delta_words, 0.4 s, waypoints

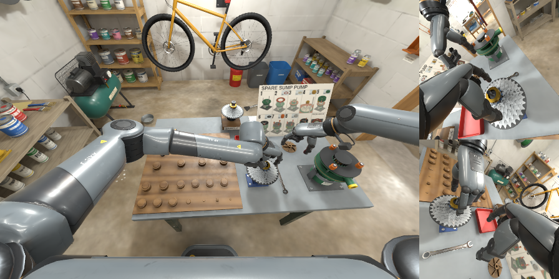R 357 499 377, 1 100 0, -80 1 61, 50, tips 16 1 124, 28 91 125, 6 44 75, -13 40 66. L 232 541 320, -1 100 1, -96 -1 -27, 50, tips 17 -1 123, 28 -92 125, 6 -44 75, -13 -41 67. Base. Head 0 50. Camera 706, 0 77 64, 100 0 0

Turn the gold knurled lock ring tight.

R right 0 close 1t500501500i500500500m500500500r500500500 L left 9 near 2 ccw 16 close 1t500500500i500500500m500500500r500500499 B500500500 E500500
